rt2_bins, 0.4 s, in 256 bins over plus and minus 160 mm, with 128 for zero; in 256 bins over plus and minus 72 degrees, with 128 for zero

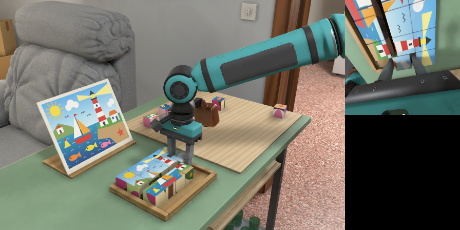R 630 316 40, 0 0 -100, 100 1 0, 47. Camera 114 1014 577, 56 -72 -42, -79 -62 1

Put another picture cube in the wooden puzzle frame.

0 128 128 143 128 128 128 130
